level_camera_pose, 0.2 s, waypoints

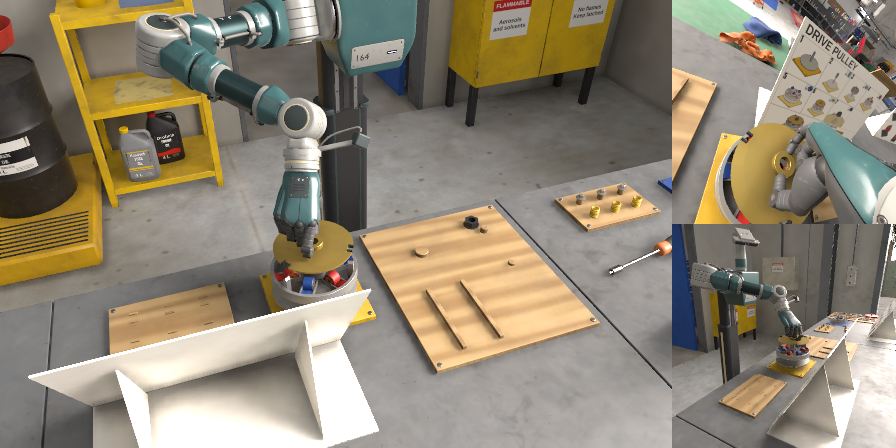R -63 679 805, 3 100 2, -12 3 -99, 17, tips 17 25 107, 17 70 107, 6 45 63, -10 43 56, -22 42 51. Base. Camera 1670, -2 62 79, 100 3 0
R484670451503600502488503401017t500500500i500500500m500500500r500500500l500500500 B500500500

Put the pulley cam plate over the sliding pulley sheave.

R484673451505600503489503401002t502519492i503482491l501499501
